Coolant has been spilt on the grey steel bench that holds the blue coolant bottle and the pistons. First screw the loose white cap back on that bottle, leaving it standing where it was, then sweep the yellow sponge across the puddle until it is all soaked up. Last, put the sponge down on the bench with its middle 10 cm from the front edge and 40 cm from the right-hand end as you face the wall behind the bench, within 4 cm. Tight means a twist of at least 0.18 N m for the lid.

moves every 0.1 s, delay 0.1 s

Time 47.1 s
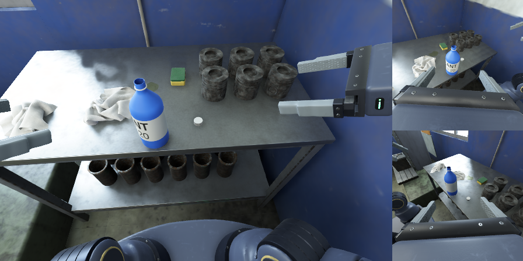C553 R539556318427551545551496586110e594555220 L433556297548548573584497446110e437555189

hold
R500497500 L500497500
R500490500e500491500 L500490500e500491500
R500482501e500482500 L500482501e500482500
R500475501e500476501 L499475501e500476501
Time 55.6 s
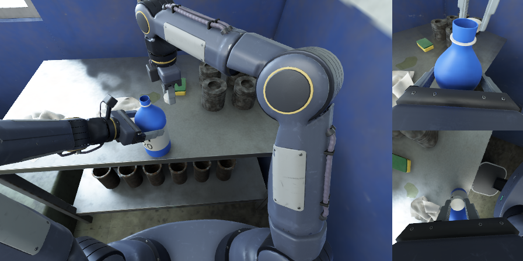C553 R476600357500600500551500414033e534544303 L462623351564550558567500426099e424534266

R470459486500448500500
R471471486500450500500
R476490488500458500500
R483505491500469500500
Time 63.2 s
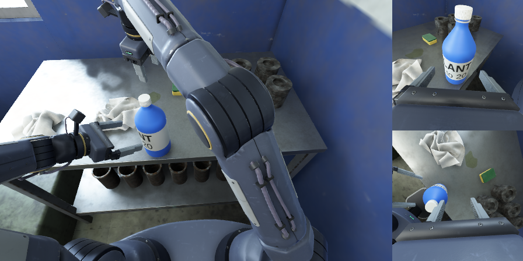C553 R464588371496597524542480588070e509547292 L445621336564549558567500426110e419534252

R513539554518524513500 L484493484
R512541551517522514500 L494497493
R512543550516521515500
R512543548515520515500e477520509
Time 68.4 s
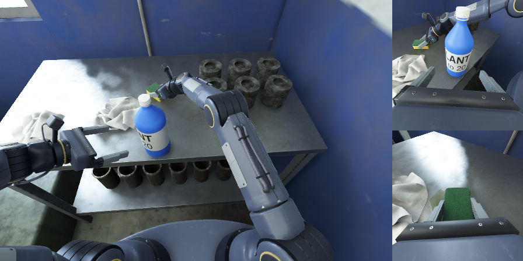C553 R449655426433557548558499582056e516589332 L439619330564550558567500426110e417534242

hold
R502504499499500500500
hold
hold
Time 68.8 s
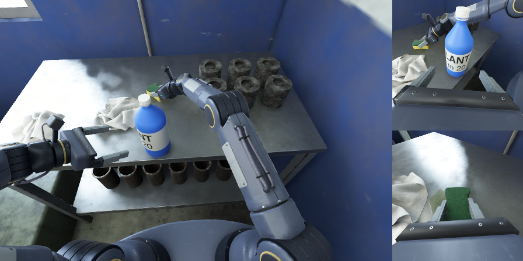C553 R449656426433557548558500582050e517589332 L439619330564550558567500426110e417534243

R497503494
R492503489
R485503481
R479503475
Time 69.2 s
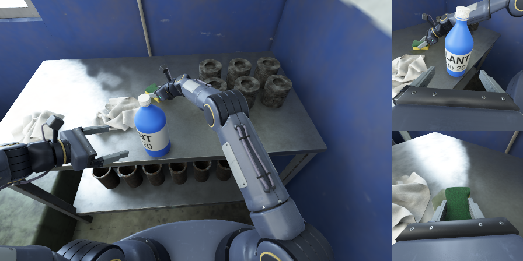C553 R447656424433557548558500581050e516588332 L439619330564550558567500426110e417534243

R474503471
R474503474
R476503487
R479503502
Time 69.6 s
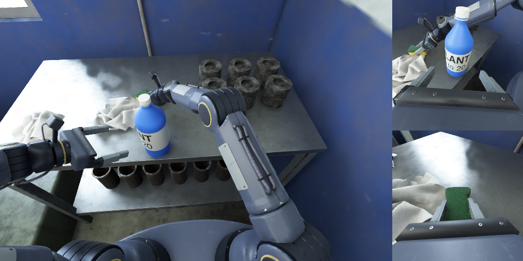C553 R437656414433557548558500581050e513583328 L439619330564550558567500426110e417534243

R482503512
R487502516
R502502520
R516503524
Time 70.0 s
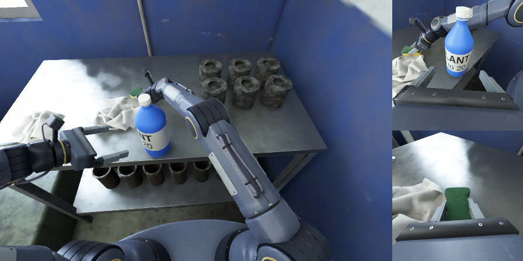C553 R430656420433557547558500582050e505592327 L439619330564550558567500426110e417534243

R526503527
R527503525
R521503519
R515503512
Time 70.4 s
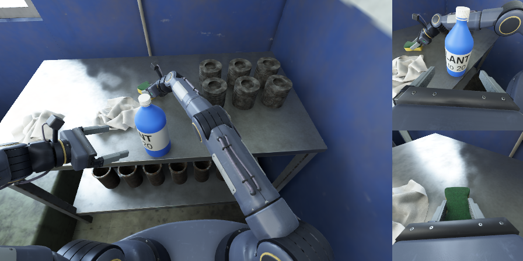C553 R439656430433557547558500582050e509603332 L439619330564550558567500426110e417534243

R508503506
hold
R503503499
hold
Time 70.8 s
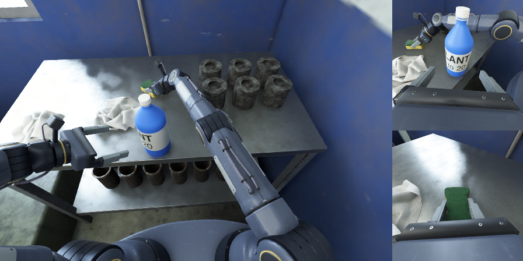C553 R441656433433557547558500582050e511610334 L439619330564550558567500426110e417534243

hold
R502498499
R503492498
R506480495
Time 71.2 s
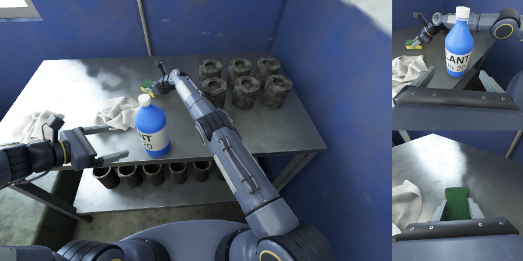C553 R442655433433557547558500582049e511609333 L439619330564550558567500426110e417534243

R510471490
R516475481
R522489474
R525495471e520451490
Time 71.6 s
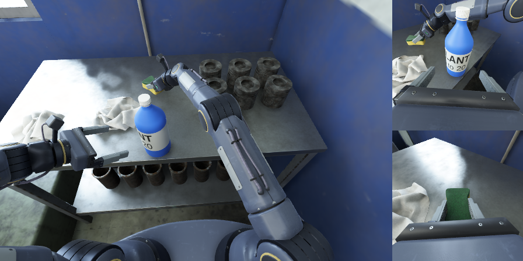C553 R446646427433557548558500581049e513591331 L439619330564550558567500426110e417534242

R530498466e528456490
R537500458e542456490
R543502452e555461491
R543502451e560469491
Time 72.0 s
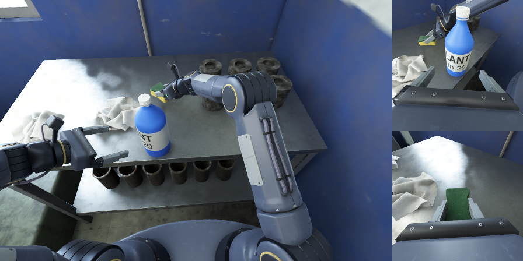C553 R459646413433557548558500581049e526571327 L439619330565550558567500426110e417534243

R544502452
R546502454
R548502456e558488485
R548501459
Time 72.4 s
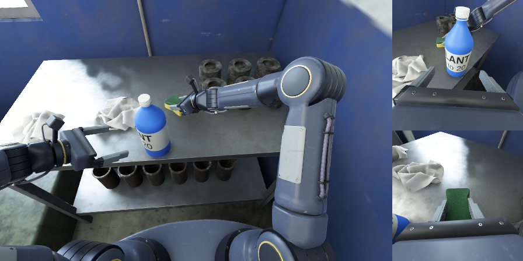C553 R477646394433557548558500581049e553561323 L439619330565550558567500426110e417534243

R550501461
R553501464
R554500469
R556500473
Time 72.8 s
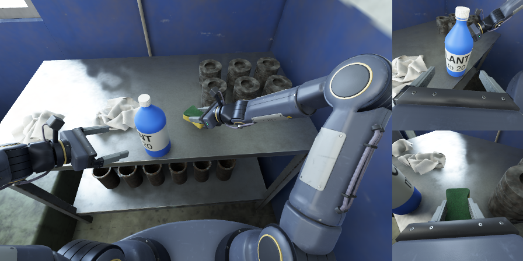C553 R498646378433557548558499581049e569554313 L439619330565550558567500426110e417534243

R555504475
R549510478
R536517484
R519522492
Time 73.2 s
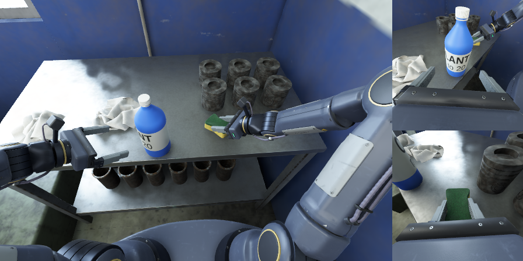C553 R519648369433557548558500581049e578550302 L439619330564550558567500426110e417534244

R507520497
R502513500
R501506499
hold
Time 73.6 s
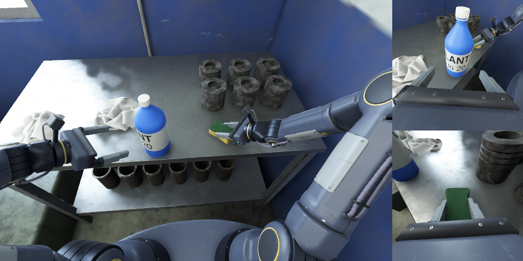C553 R522655368433557548558500582050e581554306 L439619330564550558567500426110e417534243

hold
R500499499500500500500
hold
hold
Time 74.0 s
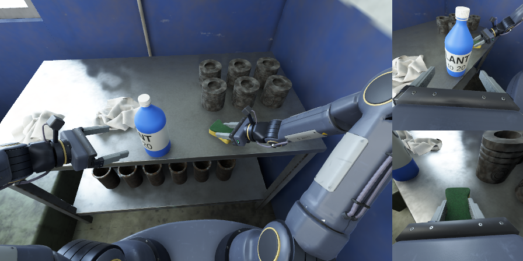C553 R522655368433557548558500582049e582554306 L439619330564550558567500426110e417534244

hold
hold
R500499499
hold
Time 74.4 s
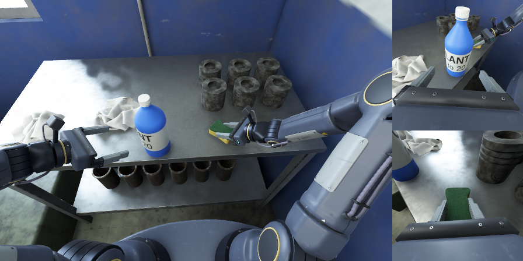C553 R522655367433557548558500582049e582554306 L439619330564550558567500426110e417534243

hold
hold
R500500499500500500531
hold
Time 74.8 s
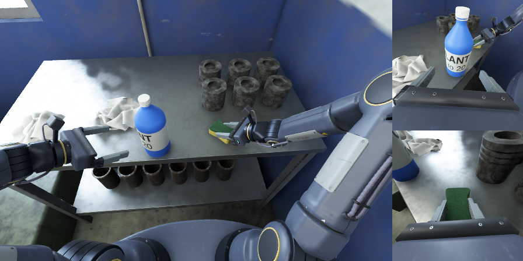C553 R522655367433557548558500582049e581554306 L439619330564550558567500426110e417534243

hold
hold
hold
hold
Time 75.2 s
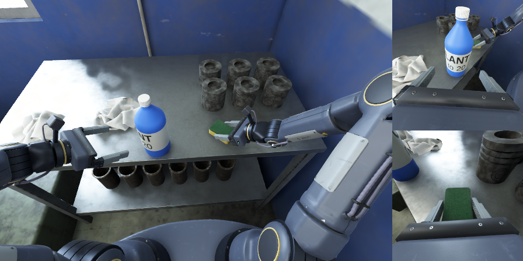C553 R522655367433557548558500582075e581554306 L439619330564550558567500426110e417534243

hold
hold
R500498500
R501495500
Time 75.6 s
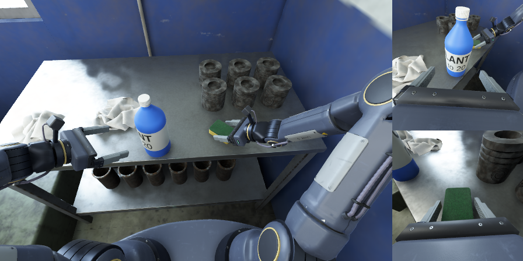C553 R522655367433557548558500582080e581554306 L439619330564550558567500426110e417534243

R502489499
R504478497
R508468493
R514465488
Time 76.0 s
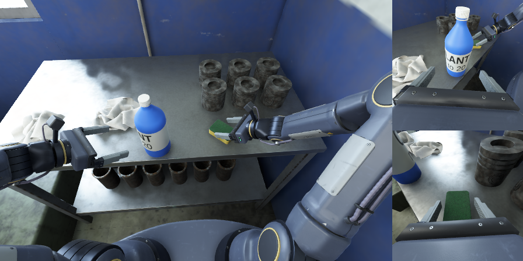C553 R523649367433557548558500582080e581551302 L439619330564550558567500426110e417534243

R517470486
R514479489
R509487493
R503495497499500500500
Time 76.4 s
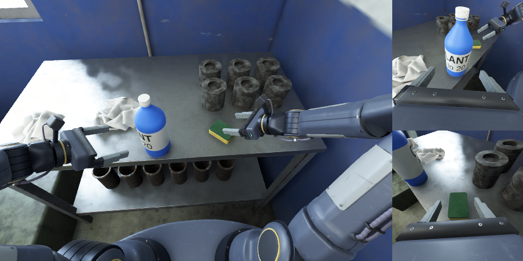C553 R529638363433557548558500581080e580542289 L438619330564550558567500426110e417534244

R501498499
hold
hold
hold
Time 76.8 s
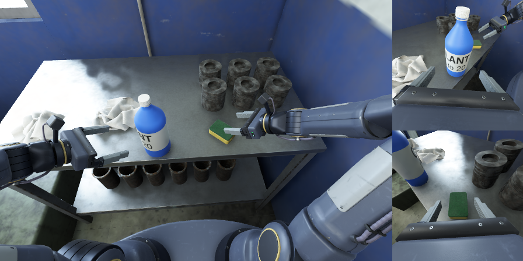C553 R530637362433557547558501582080e579542287 L439619330564550558567500426110e417534244

hold
hold
hold
hold
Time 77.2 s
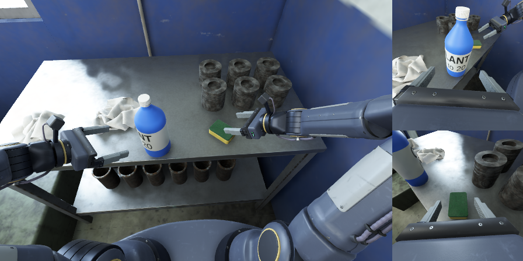C553 R530637362433557547558501582080e579542287 L439619330564550558567500426110e417534244

hold
hold
hold
hold
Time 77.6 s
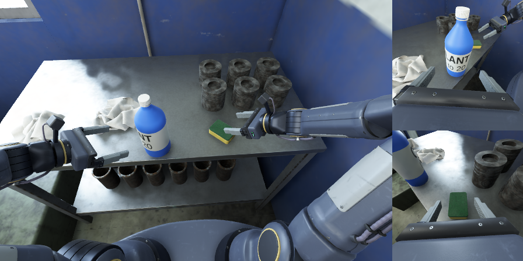C553 R530637362433557547558501582080e579542287 L439619330564550558567500426110e417534244

hold
hold
hold
hold
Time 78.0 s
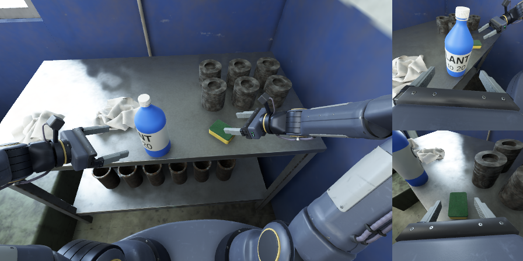C553 R530637362433557547558501582080e579542287 L439619330564550558567500426110e417534244

done
